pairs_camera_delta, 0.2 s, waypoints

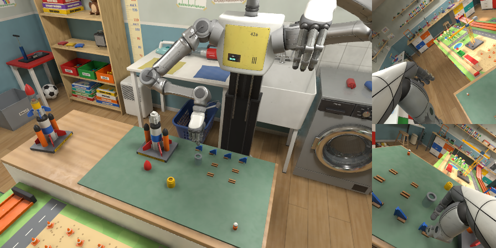R 67 87 1163, 9 83 56, -40 54 -74, 6, tips 16 35 135, 17 67 135, 7 47 81, -11 43 72. L 314 -185 640, 2 80 59, 39 -55 74, 104, tips 9 10 133, 25 -112 135, 7 -113 135, -11 -113 131. Base. Camera 830, -1 -81 -59

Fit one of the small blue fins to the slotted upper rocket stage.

R: position x=+0 y=+23 z=+19 rotation rx=+0.0 ry=+0.2 rz=+0.3 grip=-6 thumb thumb_x=+1 thumb_y=+8 thumb_z=+0 index index_x=+0 index_y=-5 index_z=+0 middle middle_x=+0 middle_y=+0 middle_z=+0 ring ring_x=+0 ring_y=+0 ring_z=+0 | L: position x=+0 y=+0 z=+0 rotation rx=-0.1 ry=+0.0 rz=+0.0 | base forward=+0 left=+0 turn_left=+0.0
